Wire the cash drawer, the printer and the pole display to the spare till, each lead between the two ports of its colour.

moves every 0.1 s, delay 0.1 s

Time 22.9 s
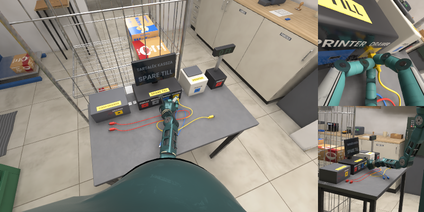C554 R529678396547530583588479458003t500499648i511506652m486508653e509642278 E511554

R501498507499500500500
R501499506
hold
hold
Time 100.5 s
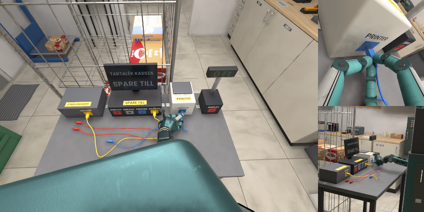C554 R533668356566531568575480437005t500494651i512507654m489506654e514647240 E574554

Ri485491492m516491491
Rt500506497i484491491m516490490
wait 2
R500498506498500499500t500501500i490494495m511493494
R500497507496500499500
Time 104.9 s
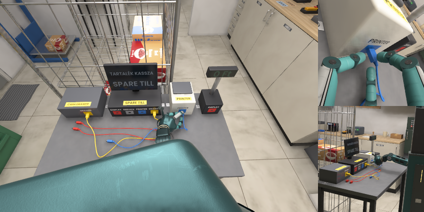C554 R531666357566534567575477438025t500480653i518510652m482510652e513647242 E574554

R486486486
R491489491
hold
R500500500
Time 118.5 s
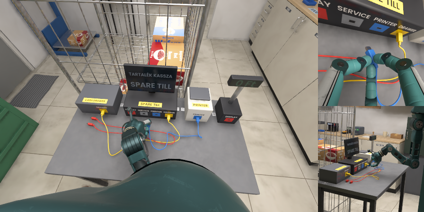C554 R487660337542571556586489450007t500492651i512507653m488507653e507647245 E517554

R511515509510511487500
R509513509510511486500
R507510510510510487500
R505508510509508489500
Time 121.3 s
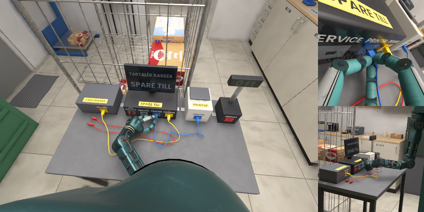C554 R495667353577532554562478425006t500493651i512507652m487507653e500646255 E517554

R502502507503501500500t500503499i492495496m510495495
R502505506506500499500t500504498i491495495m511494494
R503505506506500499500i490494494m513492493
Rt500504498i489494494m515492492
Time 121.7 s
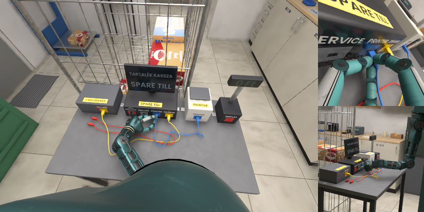C554 R495668354578529555561481423006t500494650i511506652m486508653e500646256 E517554

R503497506497500501500t500505498i488493493m516491491
R503493507492500501500i487493493m517490491
R503493507493500500500t500506497i486492492m518490490
Rt500507496i485492491m519489489
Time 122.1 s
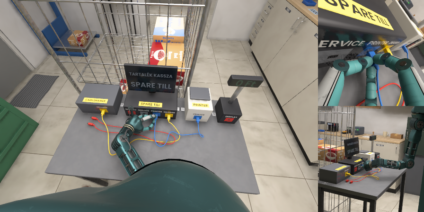C554 R495667355578533553561478424005t500495650i511506652m487508653e499646257 E517554

R504503505504500500500i483491490m520489488
R504507505508500500500t500507496i482491489m521488487
R503507505507500499500t500507496i481490488m522488486
Rt500508496i480490487m523487485
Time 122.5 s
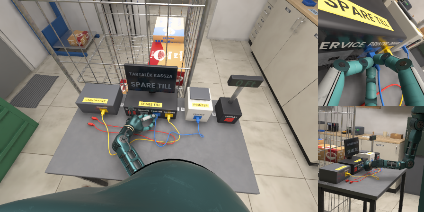C554 R495668355578529555561482423004t500496649i511507652m487507653e499646257 E517554

R504501505498500501500i478489487m524487485
R504497505494500501500t500508495i477489485m525487483
Rt500509495i476488485m526487483
R504499504t500510494i475488483m527486481
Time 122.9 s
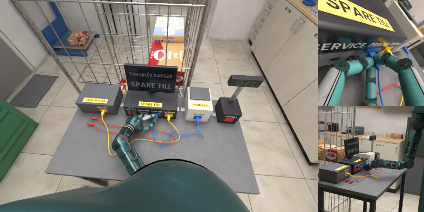C554 R495667355578531554561479423004t500497649i511507652m487507653e499646257 E517554

Ri474487482m528486480
Rt500511493i473487481m529485479
Rt500512493i472487480m530485478
Ri471486479m531485477
Rt500513492i470486478m532484476
R504502505i469486477m532484475
R504504506t500514491i468485476m533484474
R504505506500500501500t500515490i468485475m534483473
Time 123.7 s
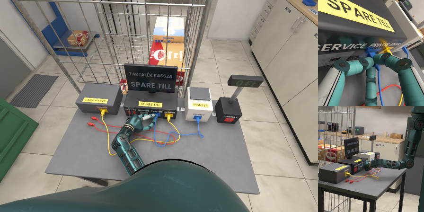C554 R495667355578531554561479423003t500497649i511507652m488507653e499646257 E517554

Ri467484474m535483472
R505505505t500515490i466484473m536483471
Rt500516490i465484472m537482470
R505501505t500516489i464483470m537482468
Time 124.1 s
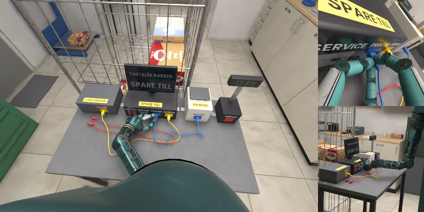C554 R495668356578530554561480423003t500498648i511507652m488507652e499646258 E517554

R505498505499500501500t500517488i463483469m538482467
R505498505i462483468m539481466
Rt500518488i462482467m540481465
R505501505t500518487i461482465m540481463
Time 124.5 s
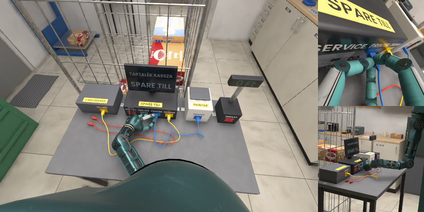C554 R495667355578531554561479424003t500498648i511507652m488507652e499646257 E517554

R505504505t500519486i460482464m541480462
R505503505i460481463m542480461
R505502505t500520486i459481462m542480460
Rt500520485i458480460m543479458
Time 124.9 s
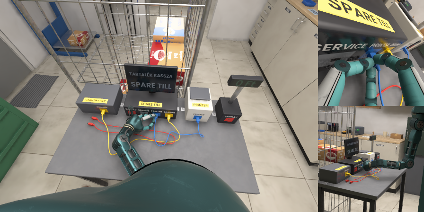C554 R495667356578530555561480424003t500498648i511507652m488507652e499646258 E517554

Ri458480459m543479457
Rt500521485i457480458m544479456
Ri458480459m544479456
R505501505t500520485i458480459m544479456
R504499506i457480458m544479455
R504498506i457480458m544479456
R504498507t500520486i457480457m544479455
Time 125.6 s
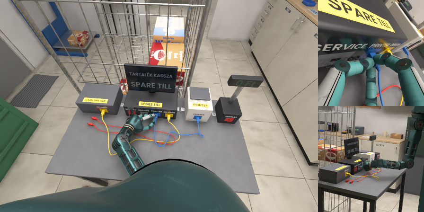C554 R495667356578530554561479424002t500498648i511507652m488507652e499646257 E517554

R504499507i457480457m544479455
R504501507t500524480i461477461m541477460
R504502506
R503502504
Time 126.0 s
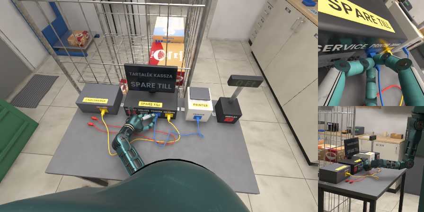C554 R495667356578530554561479424002t500499648i511507652m488507652e499646258 E517554

R503501501
R503500498t500521484
R503500497
R503500499
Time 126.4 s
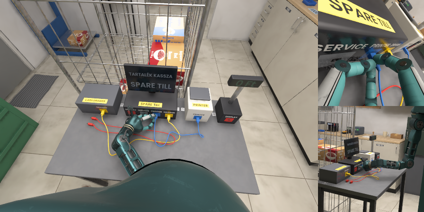C554 R494667355578530555562480424002t500501646i511506652m488507652e499646256 E517554

R503500501t500516488i468482473m533481472
R503500500t500506496i488493493m513493493
R503501499t500499500i501500500m499500500
R503501498t500498500i501501500
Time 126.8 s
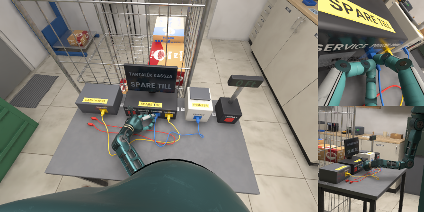C554 R494667355578530555562480424002t500501646i511506652m487507653e499646257 E517554

R502502497t500498500i502501500m499501499
R500501497t500497500i502501500m499501499
R497500496t500491502i505503500m496502499
R492497494t500486504i506503500m496502500
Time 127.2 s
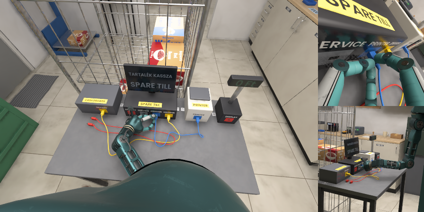C554 R494668354578531554561480424006t500499646i514508652m485508653e499646256 E517554

R487495491t500486505i504502500m498501500
R484490489t500490504i501500500
R484487489
R490490493t500497501
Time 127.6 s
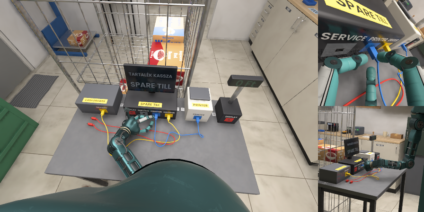C554 R490666351578531554561480424022t500483651i519511652m482510652e498646256 E517554

R496496497t500498501
hold
hold
R505503502500494499500t500502500i498499500m502499500
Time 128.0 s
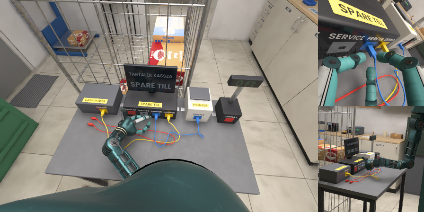C554 R487663349578531554561480424024t500480652i518510652m482510652e497646256 E517554

R510505503501487499500t500503499i497498499m504498499
R513507503501484500500t500510496i489494495m512493494
R512506503501484500500t500501500i499500500m501499500
R511506503501484499500t500506498i493496497m507496497
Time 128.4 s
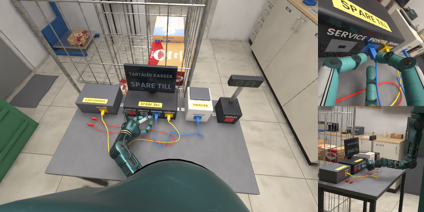C554 R490665350569530565572480433015t500484651i514508651m487508651e504647249 E517554

R511506503501485499500t500496502i504502503m495503503
R510505503501491500500
R508504503t500499502i503501503m498501503
R505503502t500503501i498499501m502499501
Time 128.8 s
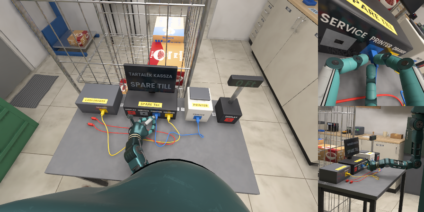C554 R494667352556529578583480448013t500484652i513508651m488507651e509646240 E517554

Rt500504500i496498500
R501501501t500505500i495497500m498501501
Rt500505500i499500500
Rt500505500i500500499m498501500
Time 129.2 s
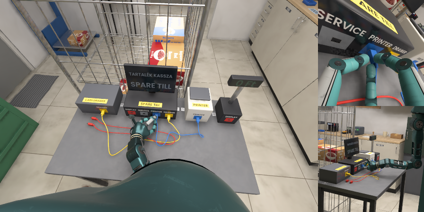C554 R495668352555529578583480448010t500488652i512507653m489507652e509646240 E517554

Rt500505500
R502500504t500505500
R502499506t500505500
R501498506t500501500i499499500
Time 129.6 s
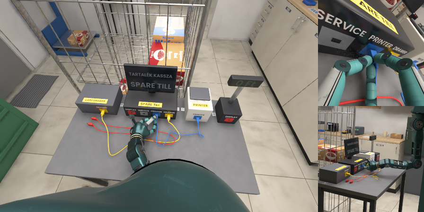C554 R495668353555529578583480448007t500494653i513507652m488507652e509646240 E517554

R502498506t500505497i492495496m507496497
R503502506
R502505505t500505497i492495496m510494496
Rt500505497i491495495m511494495
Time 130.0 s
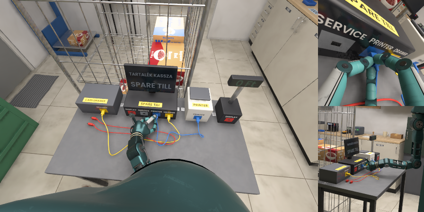C554 R495668354555529578583480448005t500497651i511507652m486508652e509646241 E517554

Rt500506497i490494495m512493495
R503500504t500507496i489493494m513493494
R502497504i487493494m514492493
R502499504t500508495i486492493m515491492
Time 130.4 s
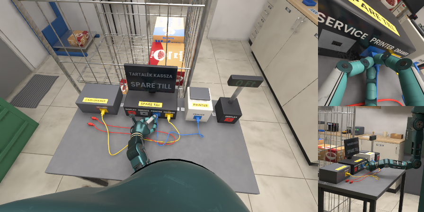C554 R495668354555529578583480448005t500498651i512507652m486508653e509646242 E517554

R502501504
Rt500509495i485491491m517490491
Rt500510494i484491490m518490490
Rt500511494i483490490m519489489
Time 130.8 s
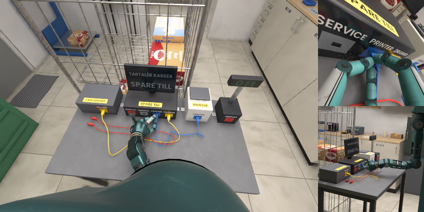C554 R495668354555528578583480448003t500499650i511506652m487508652e509646242 E517554

Rt500512493i482489489m519489488
Rm520489488
R501501502t500505496i486492492m515491491
R500501501t500494500i495497498m506496497
R500501499t500486502i502501500m500500499
R500501497t500486502i503502500m499500500
R500501494t500490502i503502500
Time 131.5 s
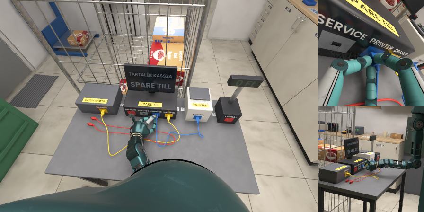C554 R495668354555529578583480448011t500489651i513507652m486508652e508646241 E517554

R500501492
Rt500499500
R499499498
Rt500501500i499499500
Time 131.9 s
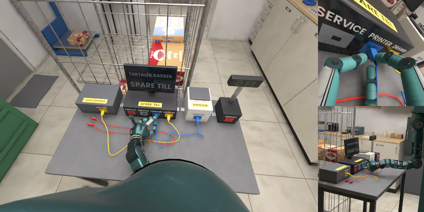C554 R495668351556529578583480448017t500483652i515509652m486508652e510646240 E517554

Rt500505500i496498500m504498500
R500500500
Rt500505500i498499500m504497500
Rt500505500i501500500m505497500
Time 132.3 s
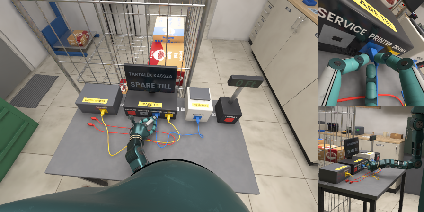C554 R495668351556529578583480448011t500487652i514508653m488507653e510646239 E517554

Rt500505500m505497500
Rt500505500m505497499
Rt500505500m506497499
Rt500505500m501499499
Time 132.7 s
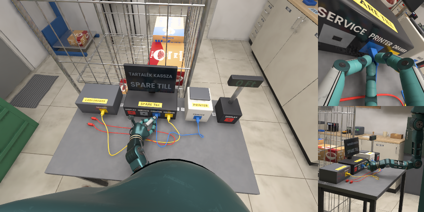C554 R495668351556529578583480448006t500493653i515508653m492505653e510646239 E517554

Rt500506500
Rt500505497i495497497m507496496
Rt500506496i491495496m511494495
Ri491495496
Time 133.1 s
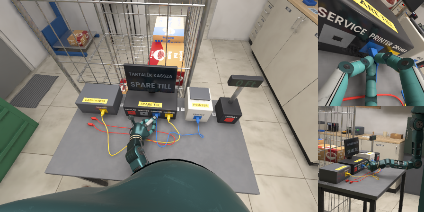C554 R495668351556529578583480448001t500497653i514508652m493504653e510646239 E517554

R501500502
R501500504
R501500506
R502499507
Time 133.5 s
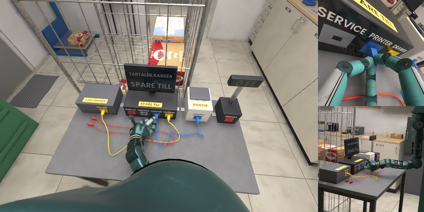C554 R495668352556529578583480448000t500497652i512507652m493504654e510646240 E517554

R502499509
R502498510
R502500511
R503503512
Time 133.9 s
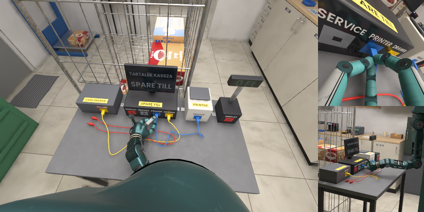C554 R495668353556530577583480448000t500498651i511506651m492505654e509646242 E517554

R503505510
R504504510
R504502510
R504499510
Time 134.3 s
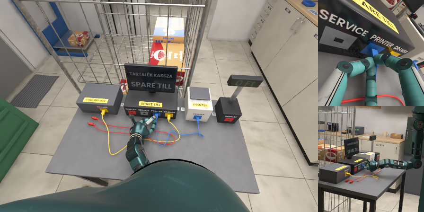C554 R495668354556529578583480448000t500499651i512507651m492505654e509646243 E517554

hold
hold
R504501509
hold
hold
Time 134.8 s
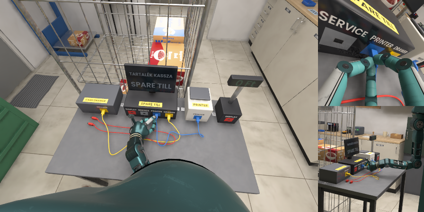C554 R495668353556529578583480448000t500498651i511506651m491505654e509646242 E517554

hold
R504501506
R504501503
R504501502
R504501501
R504501503
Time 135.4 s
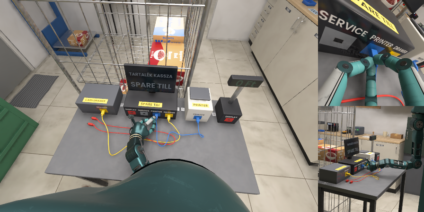C554 R494668352555529578583480448000t500498651i511506651m491505654e510646240 E517554

R504501506
Rt500499500i497499499m507496496
Rt500489501i503502501m498501498
Rt500483501i506504501m492505498
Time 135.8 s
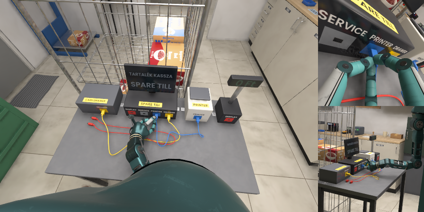C554 R495668353555529578583480448000t500498651i511506651m491505654e510646241 E517554

Rt500484501i507504501m490506499
Rm490506501
Rt500497500i502501500m490506502
Rm493504502
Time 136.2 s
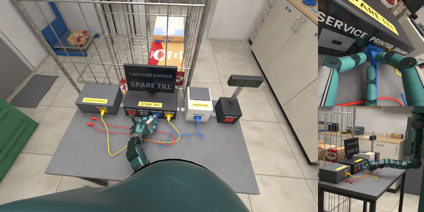C554 R495668353556529578583480448022t500480652i517510652m485509651e509646241 E517554

hold
R500501499m498501501
R500501498
R499501498m501499500
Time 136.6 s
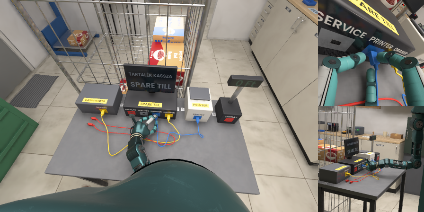C554 R495668353556529578583480448027t500480652i518510652m478512653e509646241 E517554

R497499497m503498500
R493496495
R489493492m503498499
R488489487
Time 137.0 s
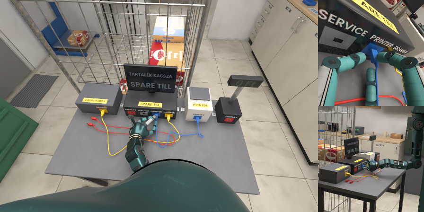C554 R494668352556529578583480448026t500480652i518510652m480511653e509646240 E517554

R488486484m501499500
R492490489
hold
hold
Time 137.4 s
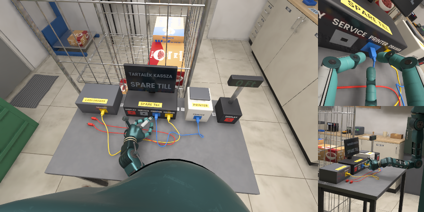C554 R489663346555529578583480448024t500480652i518510652m482510653e511646239 E517554

hold
hold
R496494498498495498500
R491489496497491497500
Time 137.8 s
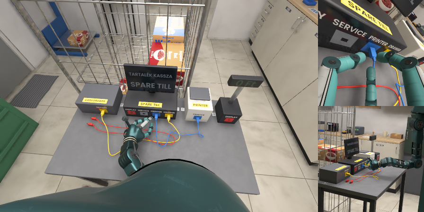C554 R489663346556529578583480448024t500480652i518510652m482510653e511646239 E517554

R487487495495487496500
R482488496494484495500
R477490497494482494500
R473491497494481494500
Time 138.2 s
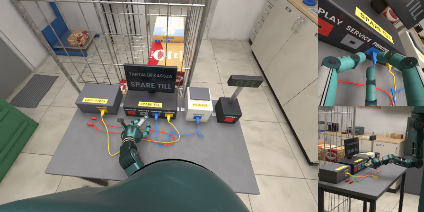C554 R483658345543532585589472465024t500480652i518510652m482510653e513646237 E517554

R470492498494481494500
R468493499494482494500
R464494500494482494500
R462495500494482494500
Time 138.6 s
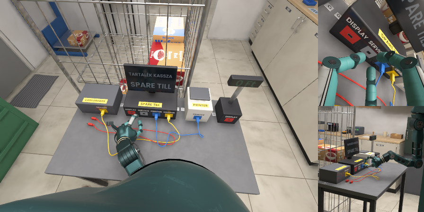C554 R470655344522536590592462493024t500480652i518510652m482510653e511646239 E517554

R460496500494482494500
R460497501494482495500
R459498501493482495500
R459500501493482494500
